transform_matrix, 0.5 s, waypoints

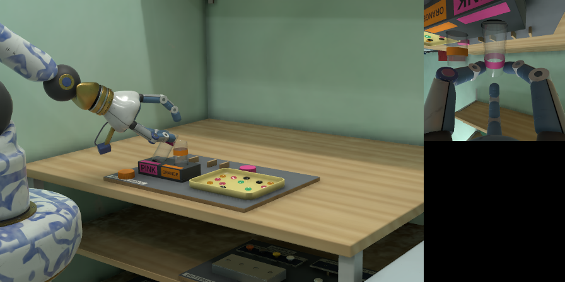R 549 145 100, 82 -30 -48, 52 74 43, 34, tips 0 -22 146, 19 12 147, -27 16 147. Base. Camera -382 -1025 406, 65 72 -22, 74 -67 -3
matrix: -0.223 0.521 0.824 0.549 0.607 0.736 -0.301 0.145 -0.763 0.433 -0.480 0.100; gripper: 0.034; thumb: 0.000 -0.022 0.146; index: 0.019 0.012 0.147; middle: -0.027 0.016 0.147
base: 0.000 0.000 0.000

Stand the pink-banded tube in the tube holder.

matrix: 0.028 0.377 0.926 0.532 0.517 0.787 -0.336 0.151 -0.856 0.488 -0.173 0.099; gripper: 0.020; thumb: 0.000 -0.016 0.144; index: 0.012 0.003 0.143
